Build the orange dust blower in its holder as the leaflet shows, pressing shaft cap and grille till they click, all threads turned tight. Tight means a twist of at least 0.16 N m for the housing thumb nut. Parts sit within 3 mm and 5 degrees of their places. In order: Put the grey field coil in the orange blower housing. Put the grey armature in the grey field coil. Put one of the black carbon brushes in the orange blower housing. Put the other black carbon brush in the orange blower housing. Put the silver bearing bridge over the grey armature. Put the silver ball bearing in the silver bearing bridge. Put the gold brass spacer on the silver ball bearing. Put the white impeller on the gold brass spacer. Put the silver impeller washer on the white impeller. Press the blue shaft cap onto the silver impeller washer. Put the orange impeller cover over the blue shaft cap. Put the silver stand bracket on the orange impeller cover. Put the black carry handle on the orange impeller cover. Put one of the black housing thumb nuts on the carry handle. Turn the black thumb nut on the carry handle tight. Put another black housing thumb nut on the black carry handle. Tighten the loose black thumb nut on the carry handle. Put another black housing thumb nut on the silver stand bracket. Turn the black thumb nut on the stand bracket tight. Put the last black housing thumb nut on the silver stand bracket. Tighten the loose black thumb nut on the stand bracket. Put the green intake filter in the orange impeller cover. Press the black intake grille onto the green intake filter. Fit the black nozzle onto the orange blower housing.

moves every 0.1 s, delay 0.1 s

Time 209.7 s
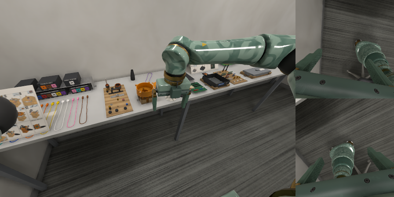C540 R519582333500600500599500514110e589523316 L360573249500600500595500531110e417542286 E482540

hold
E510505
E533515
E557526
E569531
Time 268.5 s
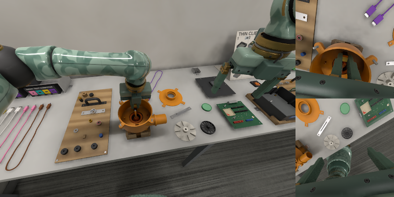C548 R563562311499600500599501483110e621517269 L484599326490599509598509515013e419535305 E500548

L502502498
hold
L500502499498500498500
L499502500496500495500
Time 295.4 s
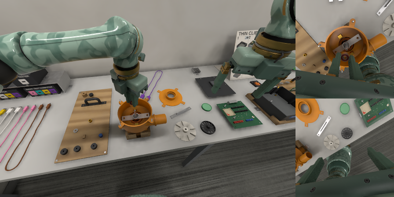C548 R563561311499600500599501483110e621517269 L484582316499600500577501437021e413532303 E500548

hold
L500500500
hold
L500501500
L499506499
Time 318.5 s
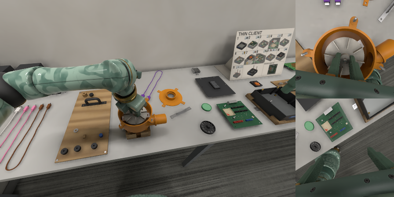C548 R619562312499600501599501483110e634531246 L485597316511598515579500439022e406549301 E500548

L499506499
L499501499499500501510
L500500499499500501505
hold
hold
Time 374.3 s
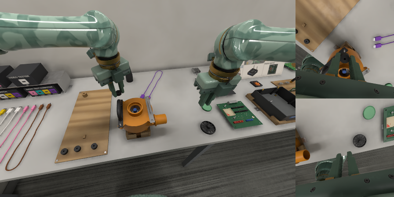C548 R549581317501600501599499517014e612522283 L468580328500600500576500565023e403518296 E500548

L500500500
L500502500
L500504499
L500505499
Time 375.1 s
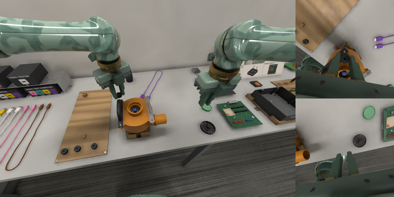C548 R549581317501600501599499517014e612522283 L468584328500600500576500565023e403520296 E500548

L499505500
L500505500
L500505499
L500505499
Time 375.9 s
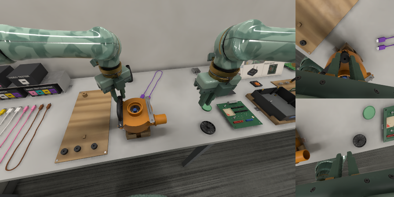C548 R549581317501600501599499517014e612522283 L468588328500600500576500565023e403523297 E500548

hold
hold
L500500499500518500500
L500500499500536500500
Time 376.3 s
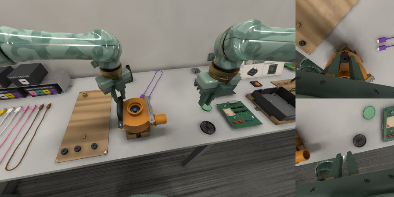C548 R549581317501600501599499517014e612522283 L468589328499600500582500557023e403524297 E500548

L500500499500543500500
L500501499500543500500
L500501499500544500500e497517501
L500501499500544500500
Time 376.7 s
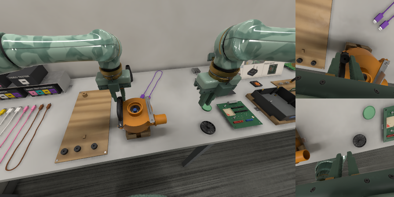C548 R549581317501600501599499517014e612522283 L468589328500600500600500496023e402530298 E500548

L500501499500544500500
L500501499500541500500
L500501499500527500500
L500501499500508500510
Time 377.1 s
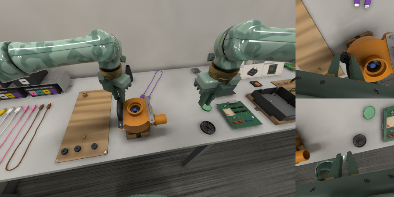C548 R549581317501600501599499517014e612522283 L468589328500600500583500444023e402535298 E500548

L500501499500482500506
L500501499500460500500
L500499500500451500500e500488499
L500498500500450500500
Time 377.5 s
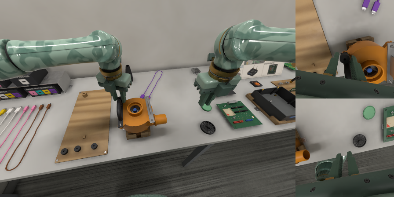C548 R549581317501600501599499517014e612522283 L468590328500600500599500487029e402532298 E500548

L500499500500450500500
L500499500500450500500
L500499499500450500500
L500499499500453500500
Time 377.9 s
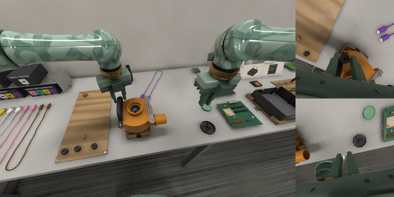C548 R549581317501600501599499517014e612522283 L468590328499600500581501558029e403524297 E500548

L501499499500469500500
L500499500500491500485
L500499500500518500500
L500500499500539500500
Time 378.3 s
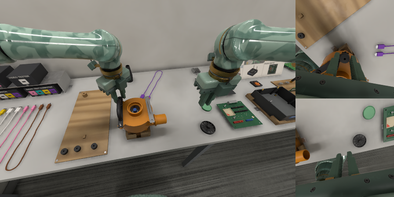C548 R549581317501600501599499517014e612522283 L468589328499600500571501571023e404523297 E500548

L500500499501549500500
L500500499500551500500
L500500499500551500500e497521502
L500500499500550500500
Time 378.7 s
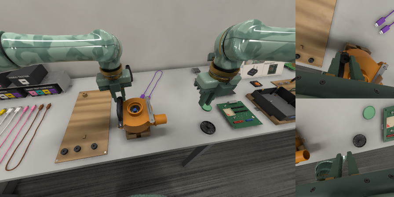C548 R549581317501600501599499517014e612522283 L468589328499600501600501504023e402530298 E500548

L500500499500550500500
L500500499500547500500
L500500499499530500500
L500500499500509500510
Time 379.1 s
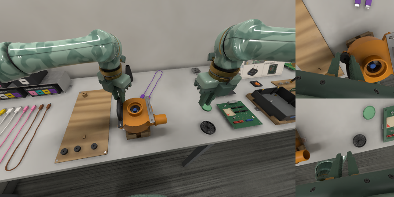C548 R549581317501600501599499517014e612522283 L468589328500600500583500445023e402535298 E500548

L500500499500482500506
L500500499500461500500
L500499500500452500500
L500499500500450500500
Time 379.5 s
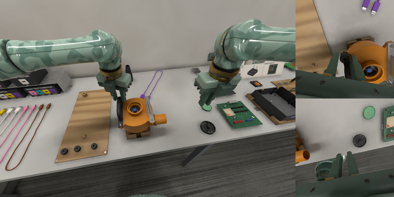C548 R549581317501600501599499517014e612522283 L468589327499600500599501487029e402531298 E500548

L500499500500449499500
L500499499500450499500e503487499
L501499499500451500500
L501499500500454500500
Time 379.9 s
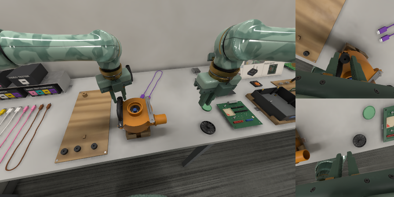C548 R549581317501600501599499517014e612522283 L468590328499600500581500559029e403524297 E500548

L500499500500470500500
L500499499500491500485
L499500499500518500500
L500500499500539500500
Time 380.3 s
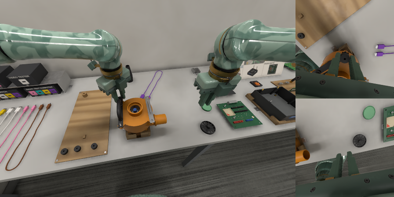C548 R549581317501600501599499517014e612522283 L468589328499600500571501570023e403523297 E500548

L500500499500549500500
L500500499500551500500
L500500499500550500500e497521502
L500500499500550500500
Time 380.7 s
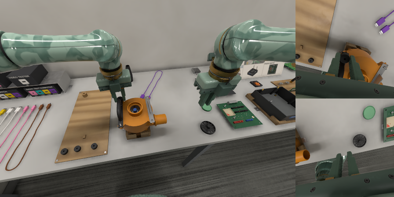C548 R549581317501600501599499517014e612522283 L468589328499600500600501504023e402530298 E500548

L500501499500550500500
L500501499500547500500
L500501499500531500500
L500501499500509500510
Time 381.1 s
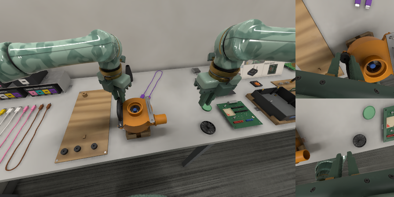C548 R549581317501600501599499517014e612522283 L468589328500600501583500444023e402536298 E500548

L500500499500482500506
L500500499500460500500
L500499500500451500500
L500499500500450500500
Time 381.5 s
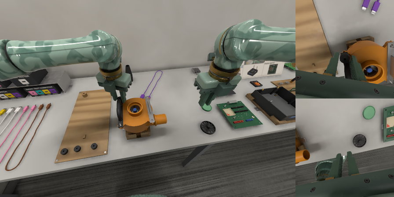C548 R549581317501600501599499517014e612522283 L468590327499600500599501487029e402531298 E500548

L500499500500450500500
L500499500500450500500
L501499500500450500500e501487498
L501499499500453499500
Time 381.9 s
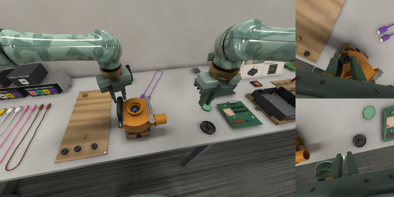C548 R549581317501600501599499517014e612522283 L468590328499600500581501559029e403524298 E500548

L500499499500470500500
L500499499500491500485
L500499500501518500500
L499500499500539500500
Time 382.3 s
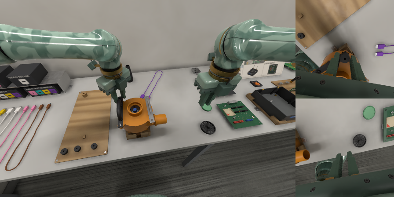C548 R549581317501600501599499517014e612522283 L468589327499600500571500570023e403523297 E500548

L499500499500548500500
L499500499500550500500
L500500499500550500500
L500500499500551500500
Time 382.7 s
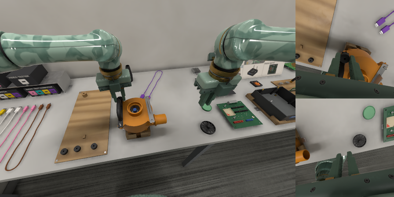C548 R549581317501600501599499517014e612522283 L468589327499600500600501504022e402529298 E500548

L500501499500550500500
L500501499500547500500e499519501
L500501499500529500500
L500501499500511500500
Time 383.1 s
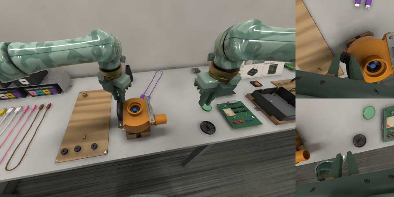C548 R549581317501600501599499517014e612522283 L468589328500600501584500445022e402536298 E500548

hold
hold
L500500499500479500510
L501500499500458500507
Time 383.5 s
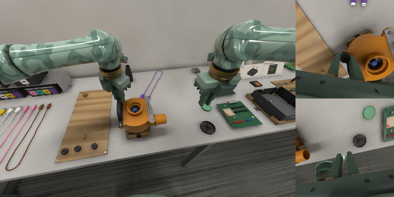C548 R549581317501600501599499517014e612522283 L468589328500600500588500453033e401535298 E500548

L501500500500450500500
L500499500500449500500
L500499500500450500500
L500499500500450500500
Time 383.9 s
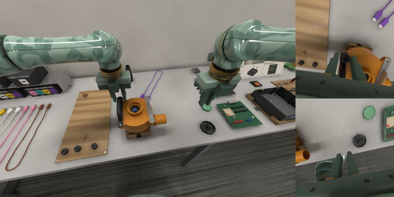C548 R549581317501600501599499517014e612522283 L468590328499600500597501526029e402528298 E500548

L500499500500451500500
L501499499500454500500e501488498
L501499499500471500500
L500499500500491500484
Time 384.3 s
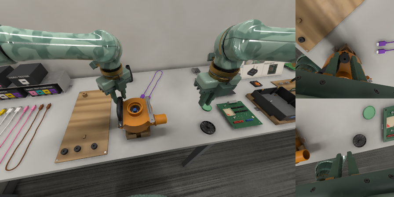C548 R549581317501600501599499517014e612522283 L468590327499600500564501577029e404522297 E500548

L499499500501518500500
L499500499500539500500
L500500499500548500500
L500500499500551500500
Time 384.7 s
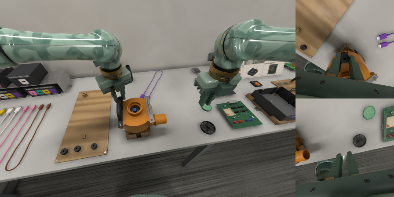C548 R549581317501600501599499517014e612522283 L468589327499600500591501541022e403526298 E500548

L500500499500550500500
L500500499500550500500
L500500499499550500500
L500500499499548500500e499519501
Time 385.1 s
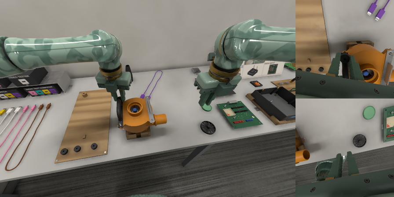C548 R549581317501600501599499517014e612522283 L468589328499600500594501467022e402533298 E500548

L500500499500530500500
L500500499500509500510
L500500499500482500508
L500500499500461500500
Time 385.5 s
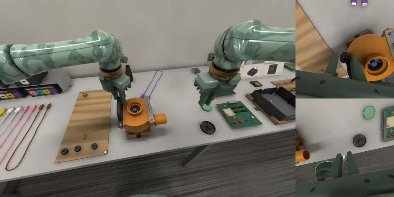C548 R549581317501600501599499517014e612522283 L468590328499600500588501453032e402535298 E500548

L500499499500451500500
L501499500500450500500
L501499500500450500500
L500499500501449500500
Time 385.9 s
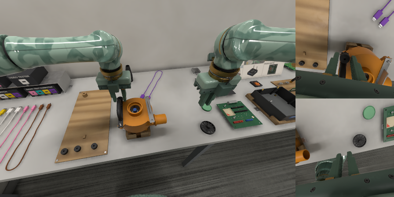C548 R549581317501600501599499517014e612522283 L468590328499600500597501525030e403528298 E500548

L500499500501450500500
L500499499500454499500
L500499499500470499500e501494499
L500499500500491500484
